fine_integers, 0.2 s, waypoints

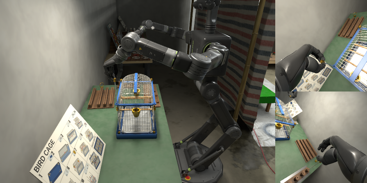R 491 -291 375, 26 22 -94, 72 60 35, 17, tips 15 31 124, 24 63 125, 7 63 125, -10 41 65, -21 39 60. L 566 376 371, 0 0 -100, -90 43 0, 7, tips 15 -34 124, 23 -55 125, 6 -58 125, -10 -43 56, -22 -42 51. Base. Camera 443 1301 752, 1 -90 -44, -100 0 -2
49147,-29115,37492,12491,26792,4808,1680,1530,3108,12423,2371,6263,12538,653,6313,12499,-1023,4072,6550,-2126,3943,5959,56625,37588,37108,-16725,26583,-30,731,1523,-3375,12389,2341,-5455,12504,552,-5757,12463,-1012,-4332,5567,-2202,-4196,5060,0,0,0

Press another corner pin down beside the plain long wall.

49194,-29090,37480,12704,26707,4759,1640,1526,3119,12426,2369,6267,12537,652,6405,12591,-1028,4078,6536,-2125,3941,5927,56560,37636,30782,-16709,26573,19,0,1623,-4440,12038,2204,-4904,12317,543,-5259,12304,-1025,-4356,5553,-2127,-4114,5129,-14,-63,-3
